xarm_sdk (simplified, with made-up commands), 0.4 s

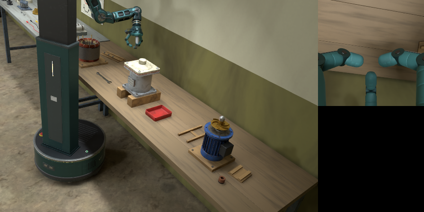R 324 -304 190, -7 2 -100, 78 62 -4, 26, tips 0 -22 136, 19 11 136, -18 11 136. Base. Camera -1611 -1150 986, 82 25 -51, 37 -92 13
arm.set_servo_cartesian([324.4, -303.9, 190.2, -177.7, -3.2, 128.3])
arm.set_gripper_position(152)
arm.move_thumb(0.0, -21.7, 135.9)
arm.move_index(18.6, 10.7, 136.3)
arm.move_middle(-18.5, 10.7, 136.3)
base.move(0.0, 0.0, 0.0)

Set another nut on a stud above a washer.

arm.set_servo_cartesian([389.2, -216.7, 152.3, -178.6, -2.9, 143.4])
arm.set_gripper_position(153)
arm.move_thumb(0.0, -21.9, 136.0)
arm.move_index(18.5, 11.1, 136.3)
arm.move_middle(-18.4, 11.0, 136.2)
